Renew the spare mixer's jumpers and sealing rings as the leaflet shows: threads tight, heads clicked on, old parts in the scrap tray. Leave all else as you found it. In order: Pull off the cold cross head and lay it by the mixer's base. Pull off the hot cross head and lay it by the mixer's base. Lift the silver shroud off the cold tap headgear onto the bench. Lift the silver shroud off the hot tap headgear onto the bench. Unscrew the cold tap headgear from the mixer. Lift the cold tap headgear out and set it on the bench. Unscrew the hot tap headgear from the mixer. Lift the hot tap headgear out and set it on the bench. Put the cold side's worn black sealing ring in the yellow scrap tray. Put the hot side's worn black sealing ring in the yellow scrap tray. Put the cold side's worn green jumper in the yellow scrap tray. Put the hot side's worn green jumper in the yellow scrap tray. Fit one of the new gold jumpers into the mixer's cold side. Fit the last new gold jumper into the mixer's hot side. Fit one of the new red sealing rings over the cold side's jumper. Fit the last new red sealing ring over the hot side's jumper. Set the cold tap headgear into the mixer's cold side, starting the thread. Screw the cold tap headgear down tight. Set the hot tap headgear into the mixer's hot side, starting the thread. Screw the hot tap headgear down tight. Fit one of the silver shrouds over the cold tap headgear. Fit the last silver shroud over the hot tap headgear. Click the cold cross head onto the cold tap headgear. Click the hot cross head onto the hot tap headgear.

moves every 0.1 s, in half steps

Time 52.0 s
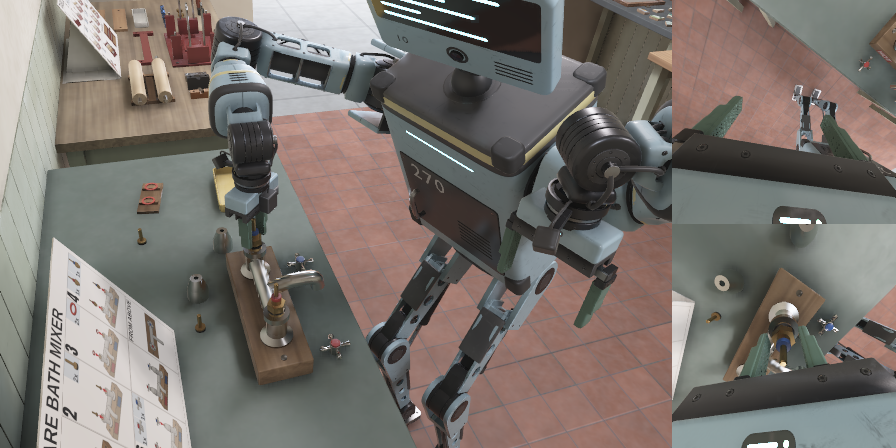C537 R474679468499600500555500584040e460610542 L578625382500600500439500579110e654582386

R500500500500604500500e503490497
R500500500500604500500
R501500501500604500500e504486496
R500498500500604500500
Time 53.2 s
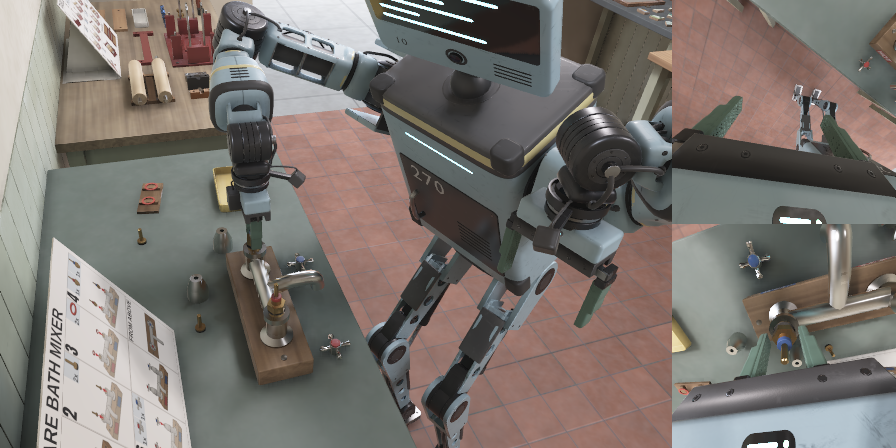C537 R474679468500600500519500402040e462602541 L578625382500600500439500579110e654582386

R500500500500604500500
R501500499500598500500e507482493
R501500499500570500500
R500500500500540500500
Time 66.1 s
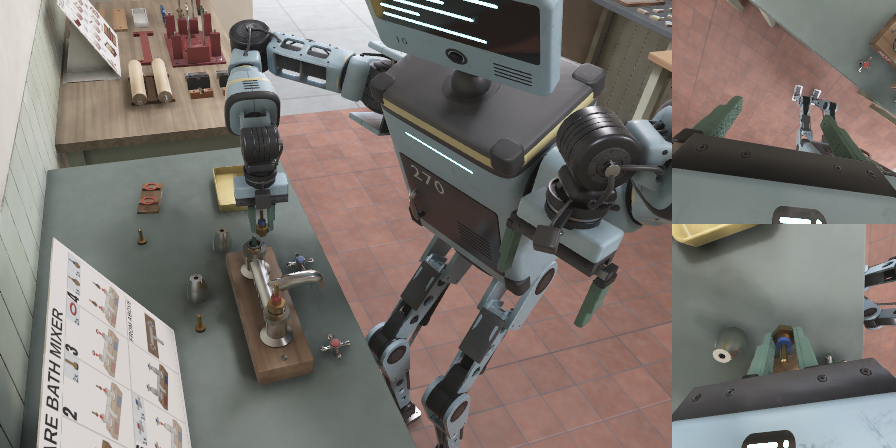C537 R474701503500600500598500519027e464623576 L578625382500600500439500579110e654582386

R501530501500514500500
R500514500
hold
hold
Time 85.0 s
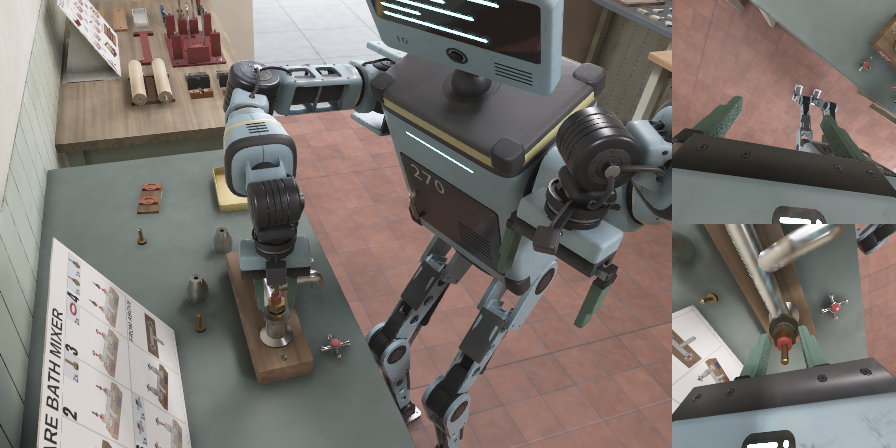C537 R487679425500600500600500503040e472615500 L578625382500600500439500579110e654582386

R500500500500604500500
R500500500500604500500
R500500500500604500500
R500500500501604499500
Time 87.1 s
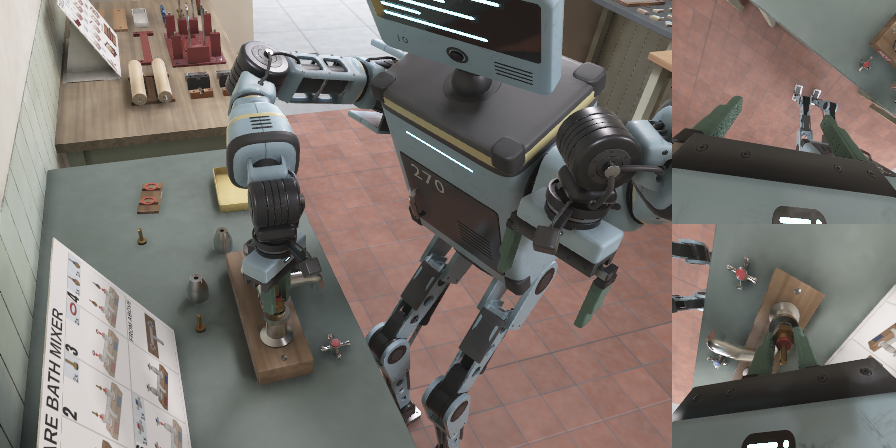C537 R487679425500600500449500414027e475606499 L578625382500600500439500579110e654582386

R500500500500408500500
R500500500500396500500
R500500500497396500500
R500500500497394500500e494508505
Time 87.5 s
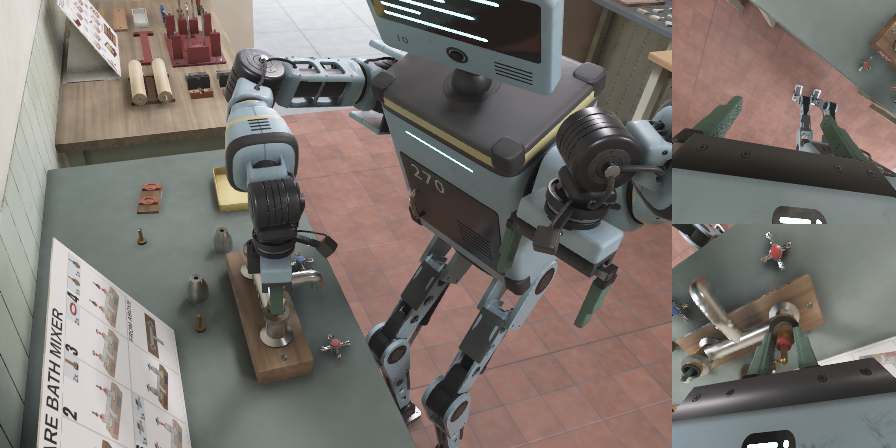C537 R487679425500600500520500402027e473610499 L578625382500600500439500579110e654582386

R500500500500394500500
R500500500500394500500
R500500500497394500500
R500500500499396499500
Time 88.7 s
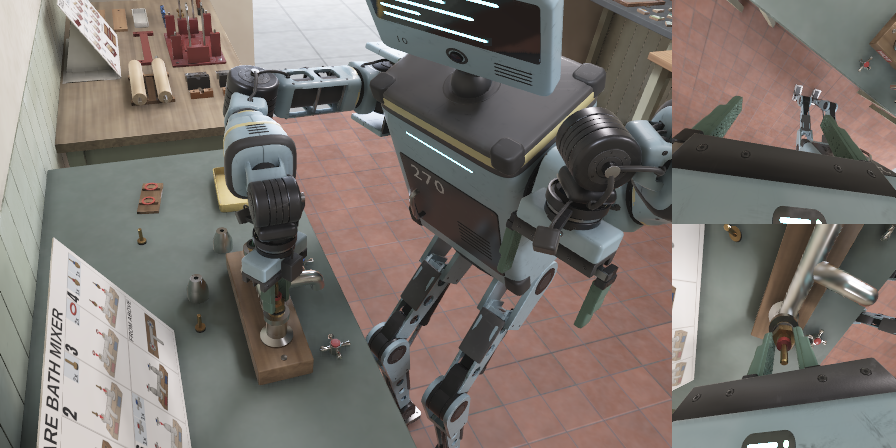C537 R487679425500600500549500587027e471618500 L578625382500600500439500579110e654582386

R500500500500394500500
R500500500500396500500
R500500500500396500500
R500500500500394500500e500502500
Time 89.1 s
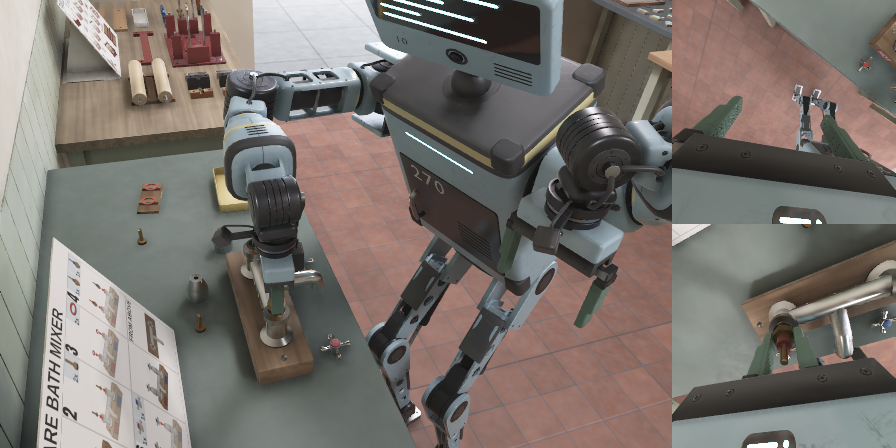C537 R487679425500600500472500596027e471620500 L578625382500600500439500579110e654582386

R500500500499394499500
R500500500499394499500
R500500500497394500500
R500500500497396500500
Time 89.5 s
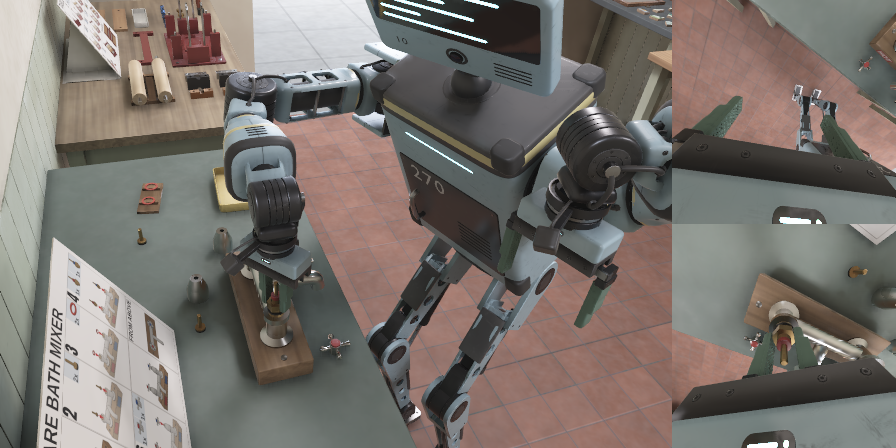C537 R487679425500600500411500546027e471621500 L578625382500600500439500579110e654582386

R500500500500412500500
R500500500500452500500
R499500501500486500500
hold
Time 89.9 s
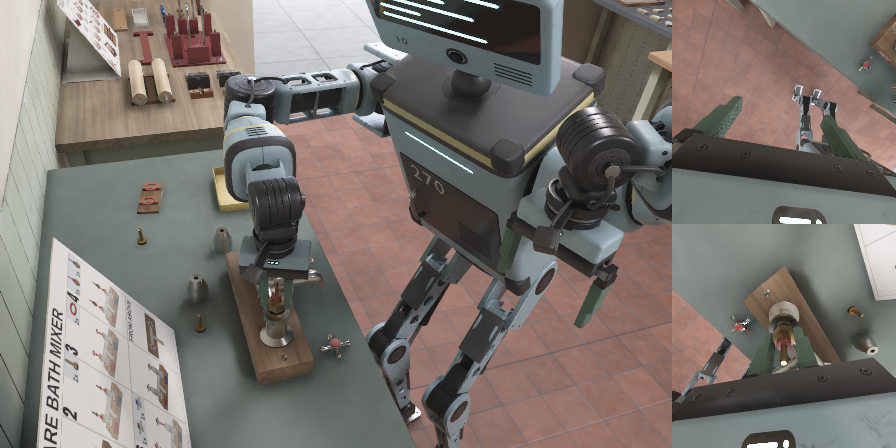C537 R488679425500600500400500506027e471622500 L578625382500600500439500579110e654582386

hold
R500500500500500500513
hold
hold
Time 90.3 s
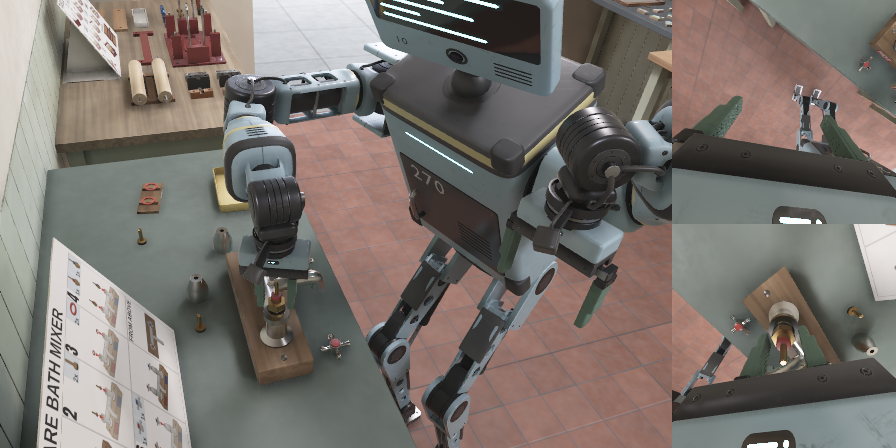C537 R487679425500600500400500506040e471622500 L578625382500600500439500579110e654582386

R500500500
R500500500500516500500
R500500500500558500500e501490499
R500500500500590500500
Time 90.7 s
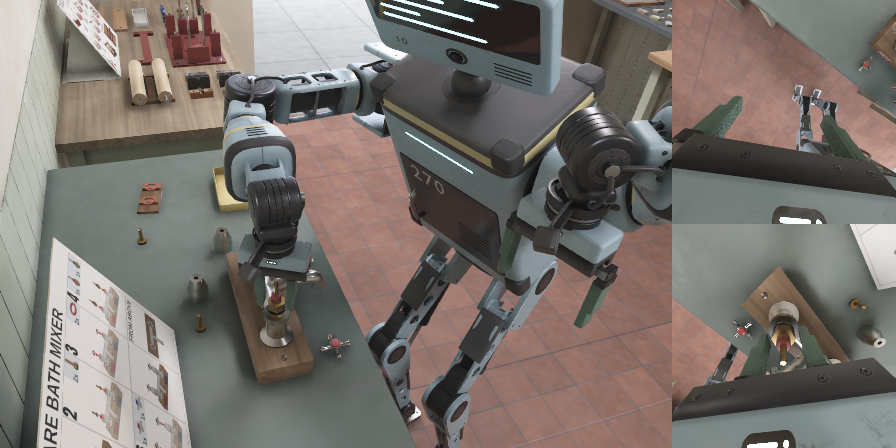C537 R487679425500600500403500526040e471621500 L578625382500600500439500579110e654582386

R500498500500600500500
R500498500501604499500
R500500500501604499500
R500502500500604500500
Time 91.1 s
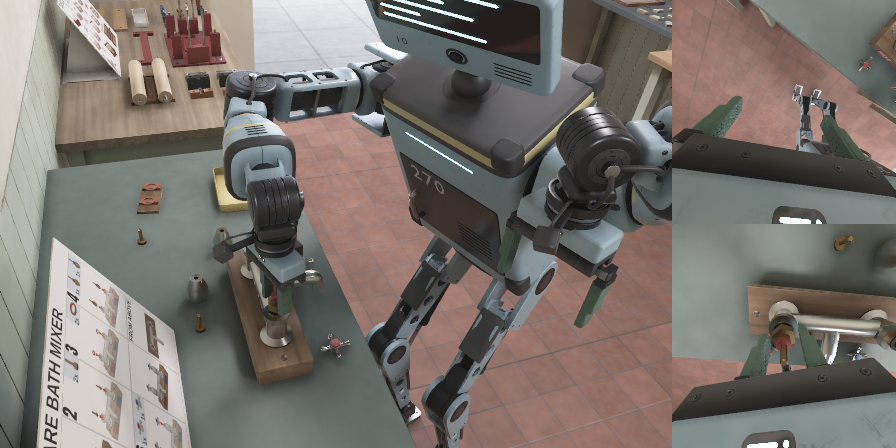C537 R487679425500600500449500586040e471620500 L578625382500600500439500579110e654582386

R500500500500604500500e501486501
R500500500500602500500
R500500500500602500500
R500500500500604500500
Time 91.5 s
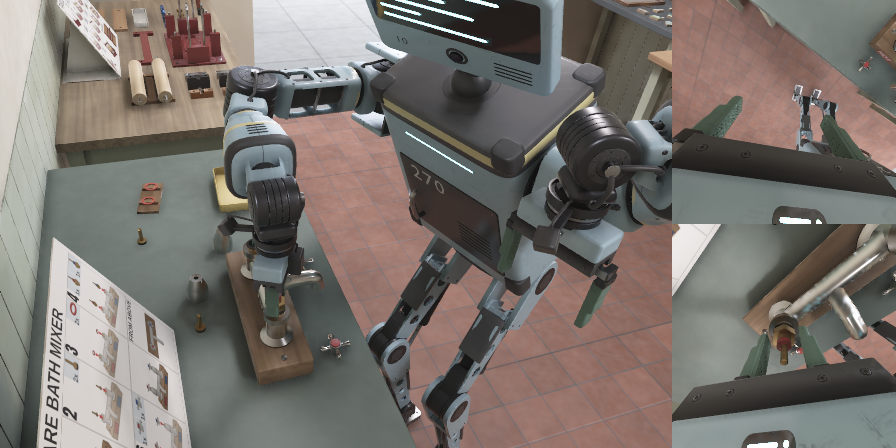C537 R487679425500600500525500597040e471618500 L578625382500600500439500579110e654582386

R500500500500604500500
R500500500501604499500
R500500500501604499500
R500500500501604501500
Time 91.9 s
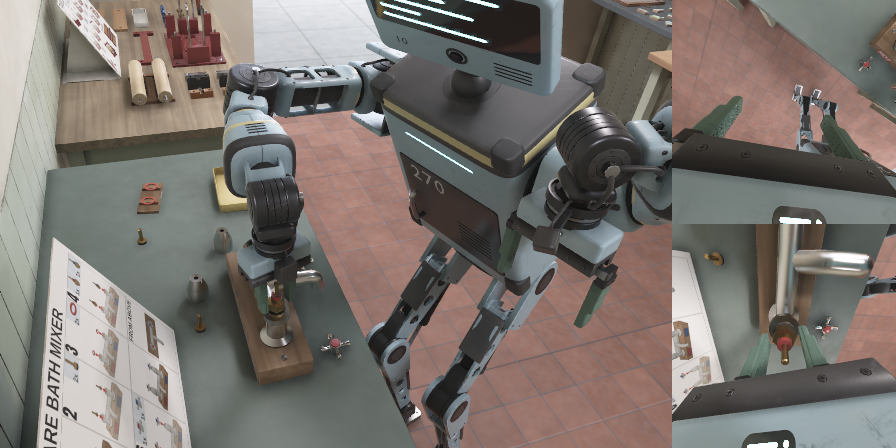C537 R487679425501600500587499550040e472617500 L578625382500600500439500579110e654582386

R500500500501602501500e504484499
R500500500500604500500
R500498500500604500500
R500500500500604500500
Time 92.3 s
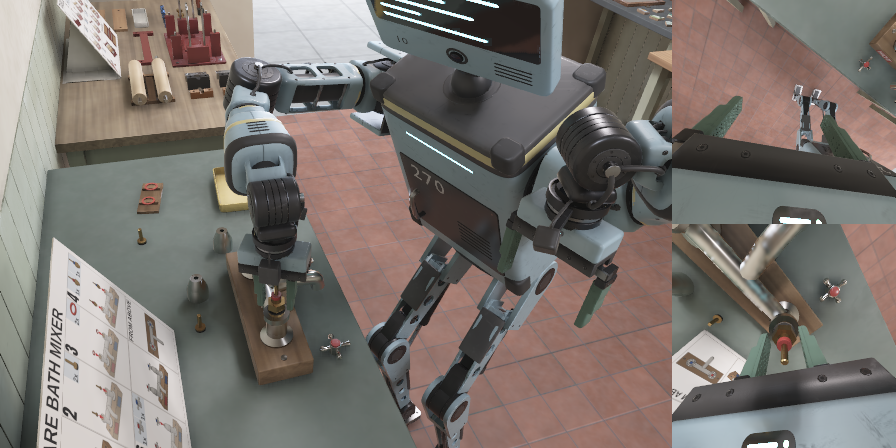C537 R487679425500600500596500473040e472614500 L578625382500600500439500579110e654582386

R501500499500604500500
R501500501501604499500
R500500500501602499500e506482498
R500500500501602501500
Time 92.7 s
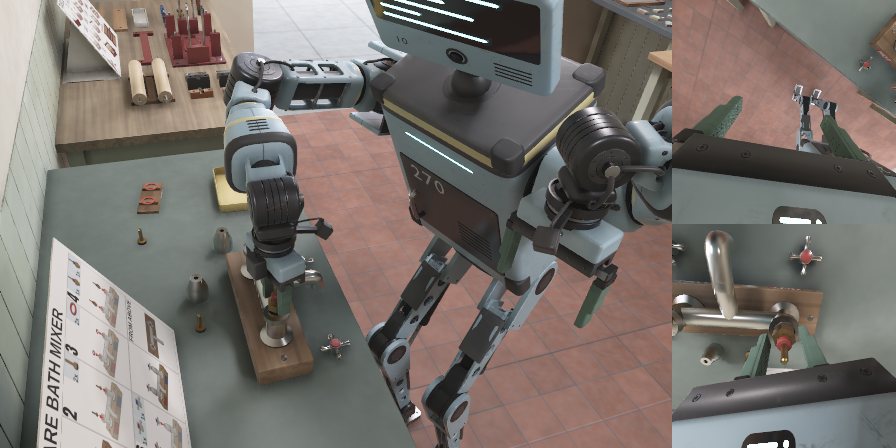C537 R487679425501600500549500413040e473611500 L578625382500600500439500579110e654582386

R500500500501604501500
R500498500500604500500
R500500500500602500500
R500502500501590499500
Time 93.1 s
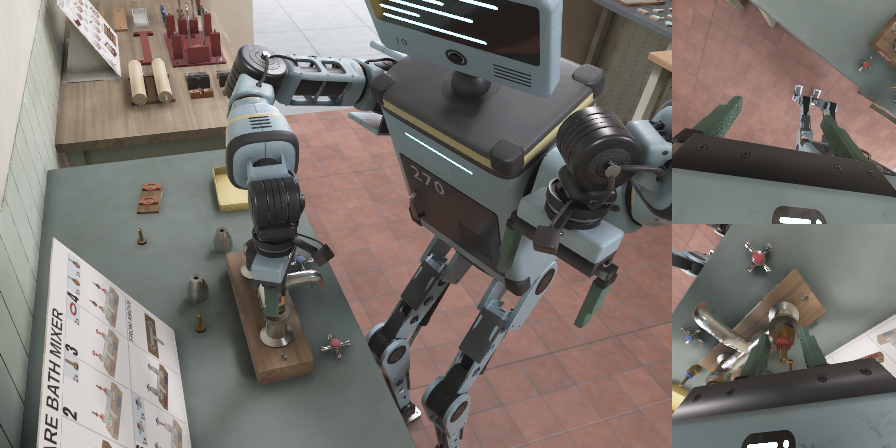C537 R487679425500600500473500404040e474608499 L578625382500600500439500579110e654582386

R501500499500562500500
R500500500500532500500
R500500500500512500500
hold
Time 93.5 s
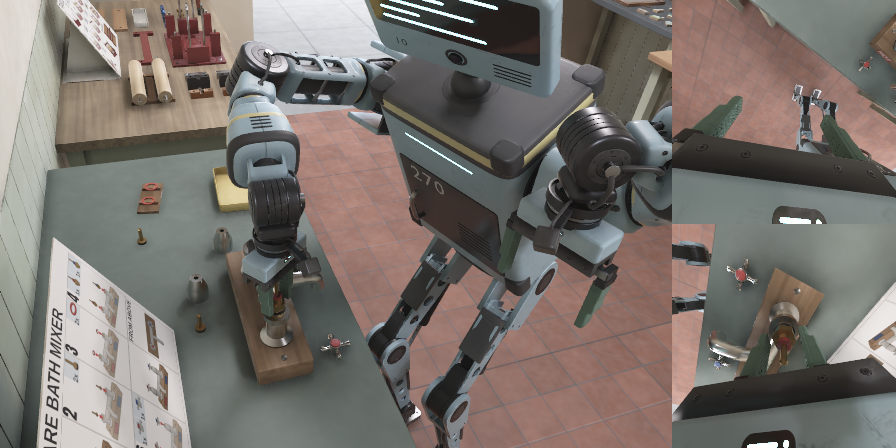C537 R487679425500600500444500417040e475606499 L578625382500600500439500579110e654582386

R500500500
R501500501500500500460
hold
hold
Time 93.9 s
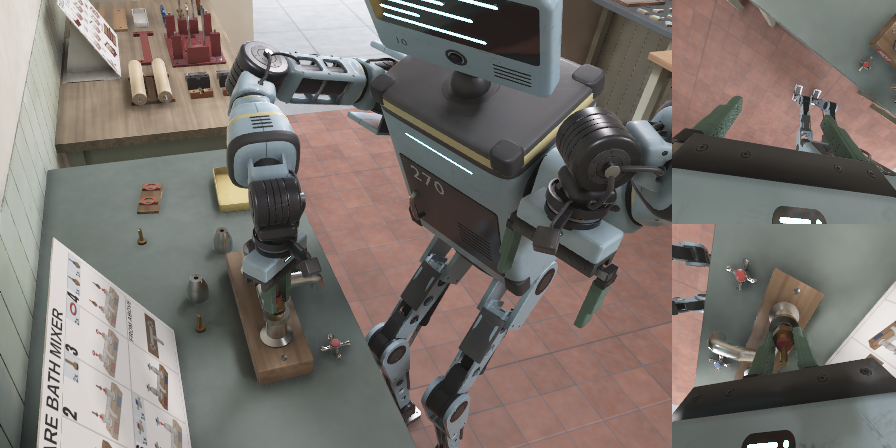C537 R487679425500600500444500417026e475606499 L578625382500600500439500579110e654582386

hold
R500500500500482500500
R500500500500442500500
R500500500500408500500
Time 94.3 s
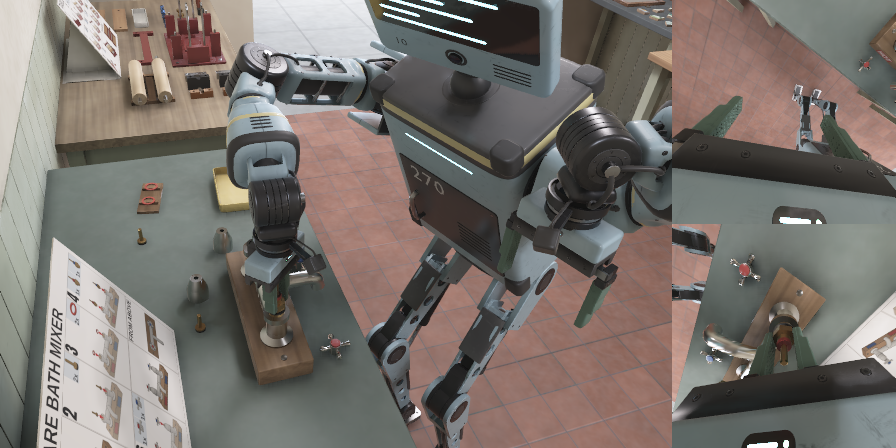C537 R487679425500600500462500407026e474607499 L578625382500600500439500579110e654582386

R500500500500396500500e496510501
R500498500500394500500
R500498500500394500500
R499498499500394500500
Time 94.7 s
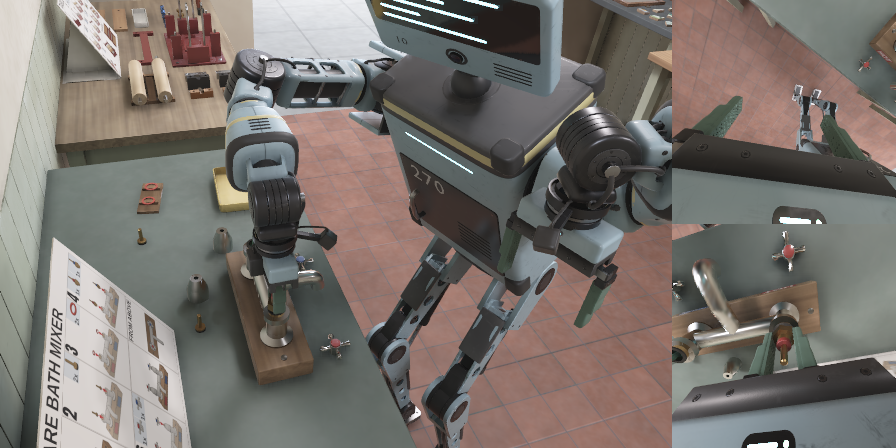C537 R488679425500600500540500408026e473610499 L578625382500600500439500579110e654582386

R499498499499396499500
R499498499499396499500
R499498499497394500500
R499498499497394500500e497506503
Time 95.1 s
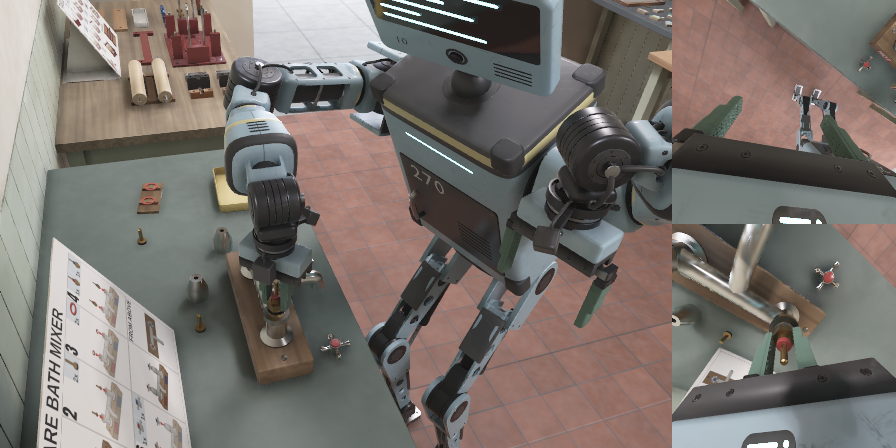C537 R487679425500600501594500465026e472614499 L578625382500600500439500579110e654582386

R499498499497394500500
R499498499499396499500
R499498499499396499500
R499498499499394499500
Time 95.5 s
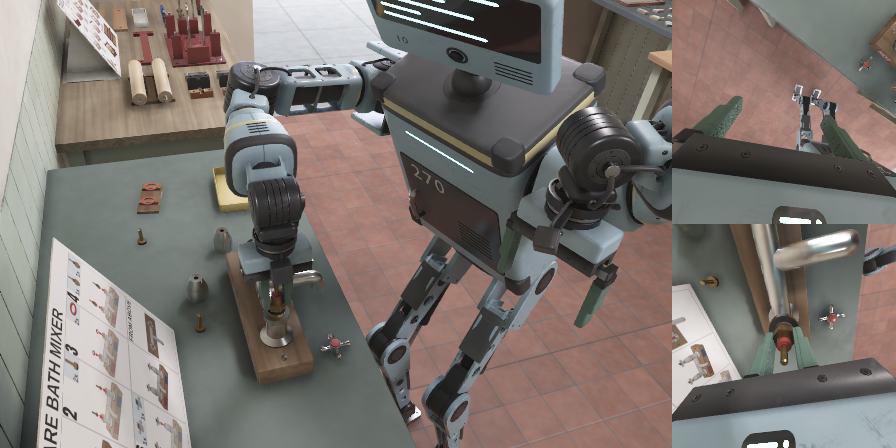C537 R487679425500600501590500543026e472616500 L578625382500600500439500579110e654582386

R500498500499394499500
R500498500499394499500e497506503
R500498500499394499500
R500498500499394499500
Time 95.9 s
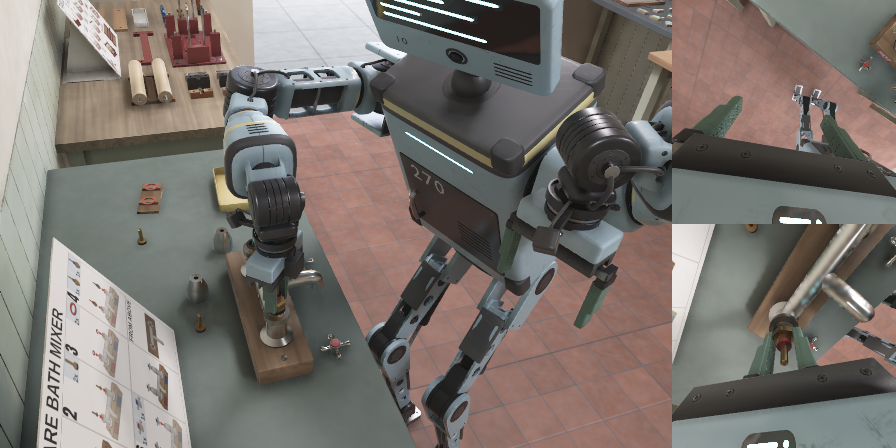C537 R487679425500600500531500595026e471618500 L578625382500600500439500579110e654582386

R500498500499396499500
R500498500499394499500e499502501
R500498500500394500500
R500498500500396500500
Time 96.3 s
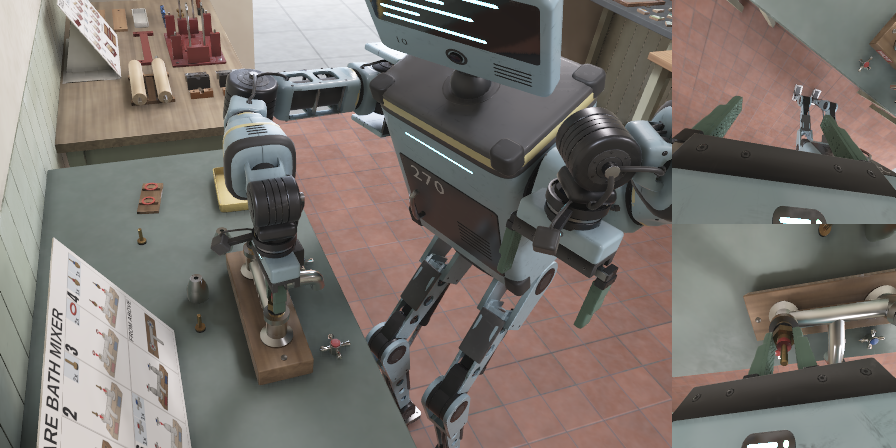C537 R487678425500600500453500588026e471619500 L578625382500600500439500579110e654582386

R500498500499394499500
R500498500497394500500
R500498500497394500500
R500498500500412500500
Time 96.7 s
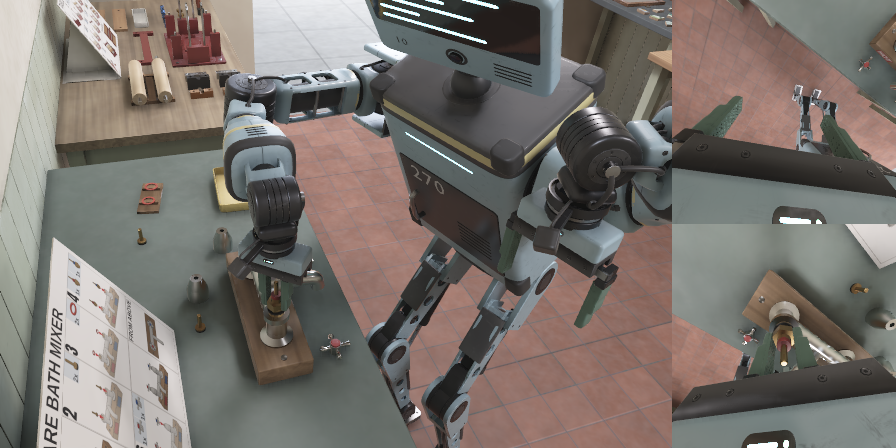C537 R487678424500600500404500527026e471622500 L578625382500600500439500579110e654582386

R499498501500452500500
hold
hold
R499498501500502500515
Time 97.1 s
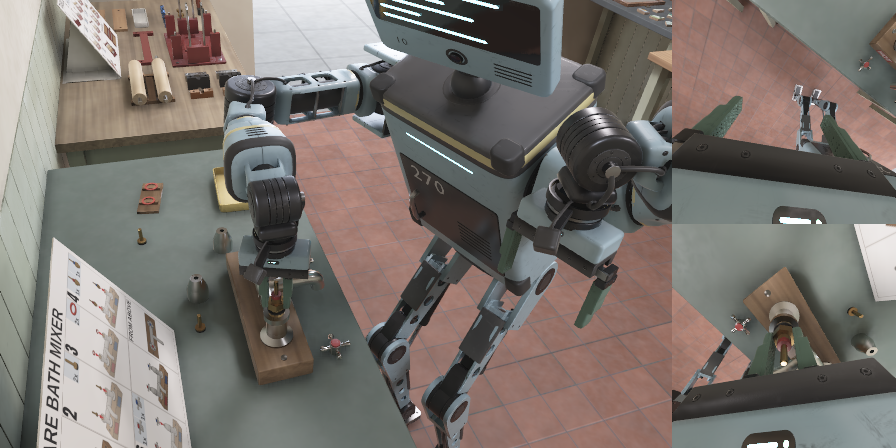C537 R488678424500600500400500506026e471622500 L578625382500600500439500579110e654582386

hold
hold
hold
R501502499500502500500
R501502499500534500500e501494499
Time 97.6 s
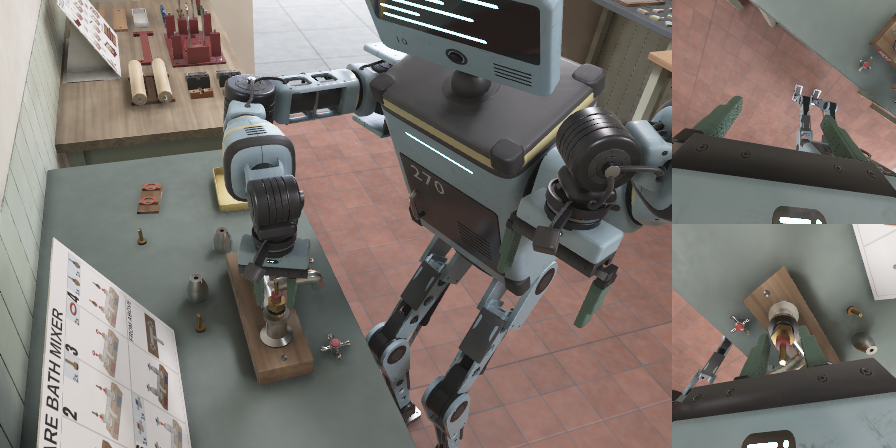C537 R487678425500600500400500507041e471622500 L578625382500600500439500579110e654582386

R500500500500578500500
R500498500500598500500
R501500501500602500500
R500500500500604500500e501488501
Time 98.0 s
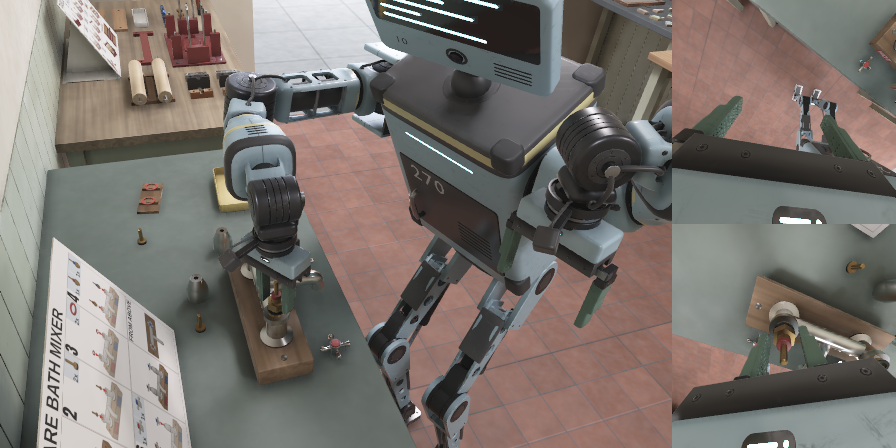C537 R487678425500600500426500568041e471621500 L578625382500600500439500579110e654582386

R500500500501604499500
R500500500501604499500
R500502500500604500500
R500500500500602500500
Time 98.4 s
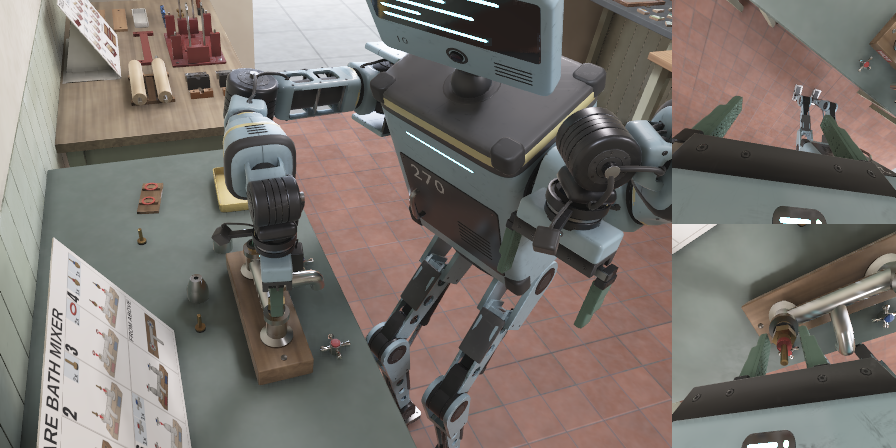C537 R487678425500600500497500600041e471619500 L578625382500600500439500579110e654582386

R500500500500602500500
R500498500500604500500
R500498500500604500500e503482500
R500500500500604500500
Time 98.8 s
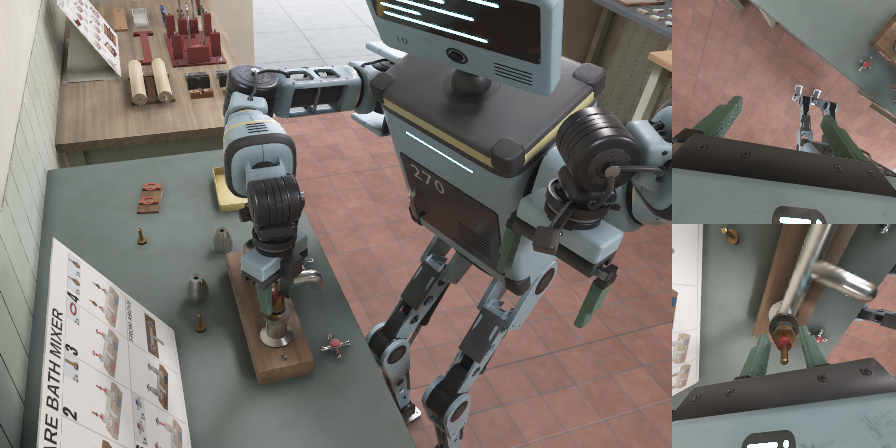C537 R487678425500600500569500573041e472617500 L578625382500600500439500579110e654582386

R501500501501602499500
R500500500501602499500
R500500500500604500500
R500500500500604500500
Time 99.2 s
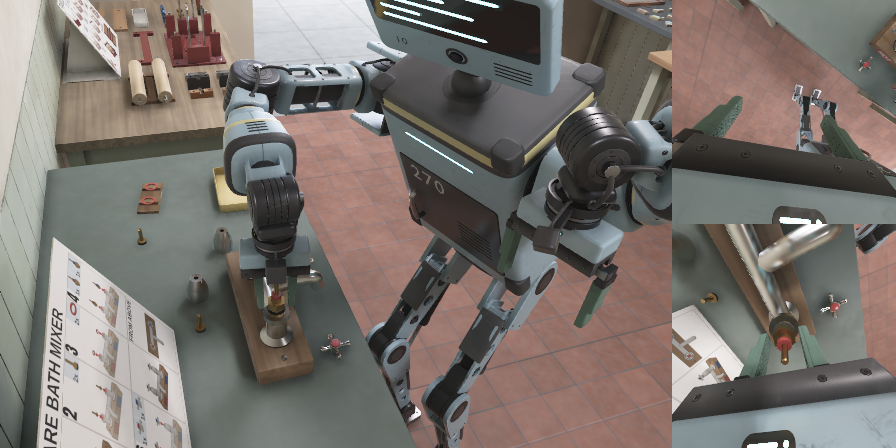C537 R487678425500600500600500503041e472615500 L578625382500600500439500579110e654582386

R500500500501604501500
R500500500503604500500
R500500500500604500500e504484499
R500500500500602500500
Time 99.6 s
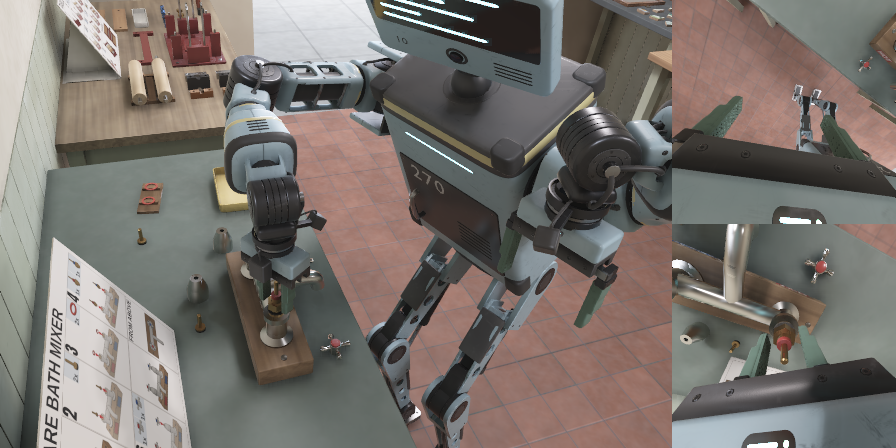C537 R487678425500600500572500431041e473612500 L578625382500600500439500579110e654582386

R500500500500602500500
R501500499500604500500
R501500499501604499500
R500500500501604499500e507480496
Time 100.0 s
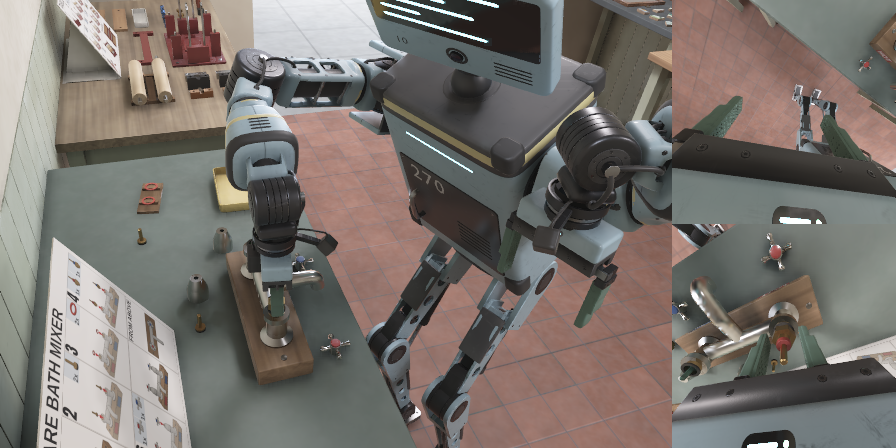C537 R487678425500600500502500400041e474610499 L578625382500600500439500579110e654582386

R500500500501602501500
R500498500501578501500
R501502501500546500500
R500500500500520500500
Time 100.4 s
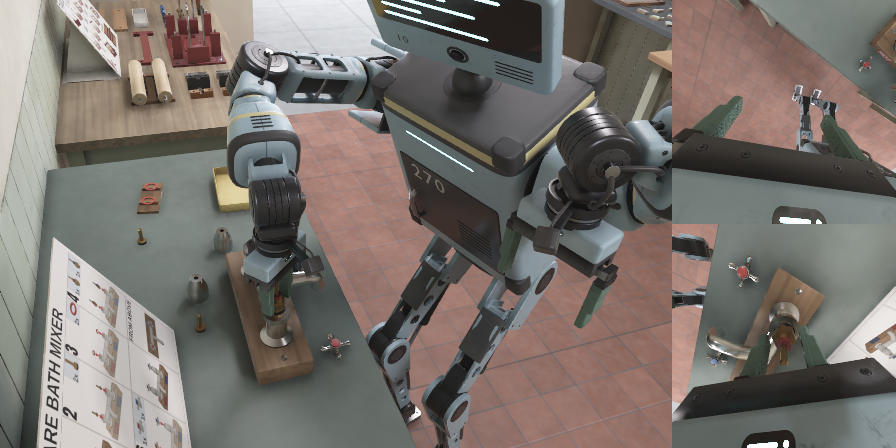C537 R488678425500600500447500415041e475606499 L578625382500600500439500579110e654581386

hold
hold
R500500500500500500460
hold
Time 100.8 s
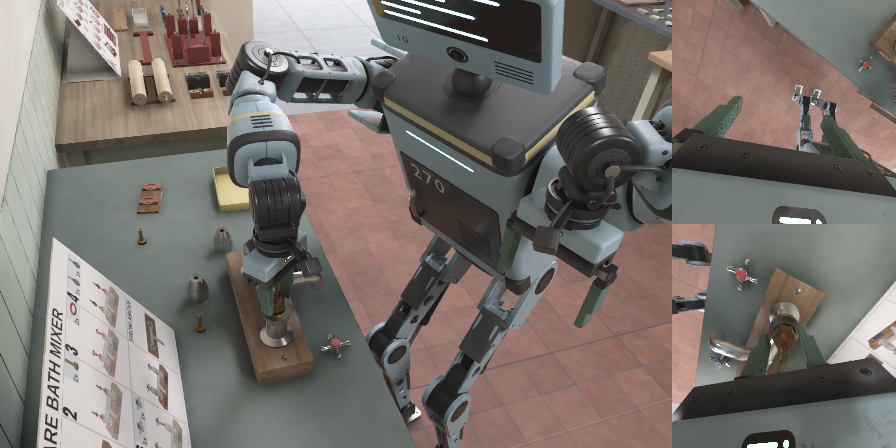C537 R488678425500600500445500417034e475606499 L578625382500600500439500579110e654581386

hold
hold
R500500500500496500500
R500500500499464499500
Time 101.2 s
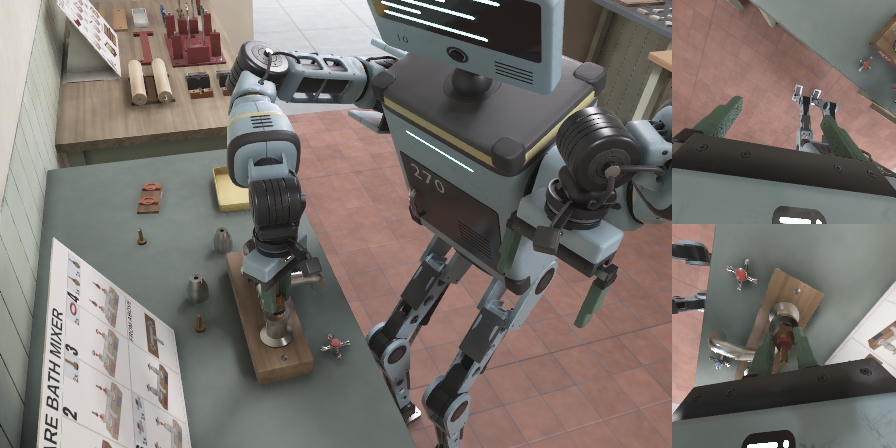C537 R487678425500600500445500416027e475606499 L578625382500600500439500579110e654581386

R500500500499422499500
R500500500500400500500
R500500500500394500500
R500500500499394499500
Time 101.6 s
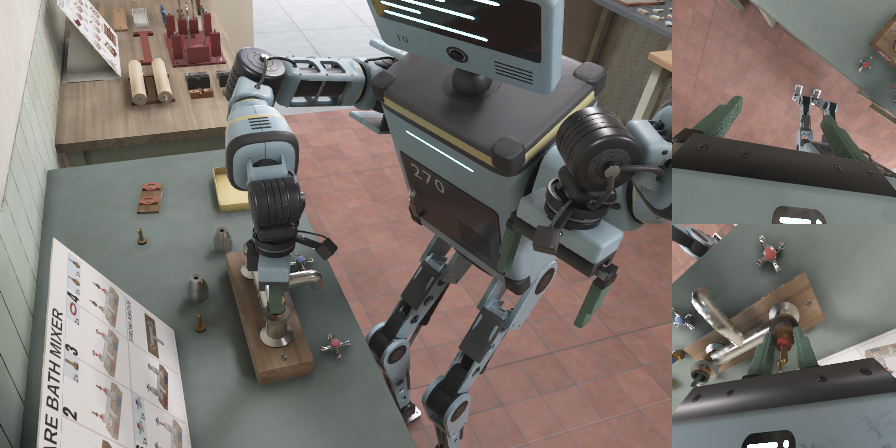C537 R488678425500600500511500401027e474610499 L578625382500600500439500579110e654581386

R500500500497394500500
R499500499497394500500
R499498499499394499500e497510500
R499498499499394499500
